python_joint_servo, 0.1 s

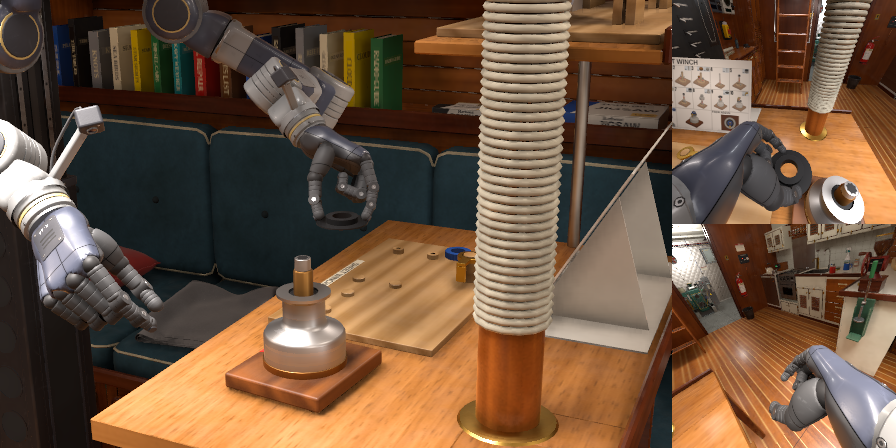R joints 96 75 -99 100 40 -35 101, 519 -468 1083, 61 36 -71, 50 -87 -1, 20, tips 15 23 124, 15 71 125, 6 43 74, -10 41 66, -21 39 59. L joints 26 58 -86 104 17 -74 112, 523 -27 1071, 23 -55 -80, -92 -39 0, 35, tips 15 -12 125, 16 -79 125, 6 -45 62, -10 -43 56, -22 -41 51. Torso joints 702. Base. Camera 1083 -1165 1440, -43 85 -29, 89 45 -1
right.servo_j([1.678, 1.315, -1.735, 1.746, 0.700, -0.613, 1.770])
right.gripper.move(0.020)
right.move_thumb(0.015, 0.023, 0.124)
right.move_index(0.015, 0.071, 0.125)
right.move_middle(0.006, 0.043, 0.074)
right.move_ring(-0.010, 0.041, 0.066)
right.move_little(-0.021, 0.039, 0.059)
left.servo_j([0.462, 1.017, -1.504, 1.822, 0.292, -1.288, 1.950])
left.gripper.move(0.035)
left.move_thumb(0.015, -0.012, 0.125)
left.move_index(0.016, -0.079, 0.125)
left.move_middle(0.006, -0.045, 0.062)
left.move_ring(-0.010, -0.043, 0.056)
left.move_little(-0.022, -0.041, 0.051)
torso.move(0.702)
base.move(0.000, 0.000, 0.000)

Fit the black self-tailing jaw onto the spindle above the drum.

right.servo_j([1.679, 1.317, -1.734, 1.747, 0.702, -0.614, 1.770])
right.gripper.move(0.019)
right.move_middle(0.006, 0.044, 0.075)
right.move_ring(-0.010, 0.040, 0.065)
right.move_little(-0.021, 0.039, 0.060)
left.servo_j([0.354, 1.066, -1.482, 1.724, 0.388, -1.143, 1.842])
left.gripper.move(0.019)
left.move_thumb(0.016, -0.030, 0.122)
left.move_index(0.017, -0.062, 0.123)
left.move_middle(0.007, -0.045, 0.062)
left.move_ring(-0.010, -0.043, 0.055)
left.move_little(-0.021, -0.041, 0.051)
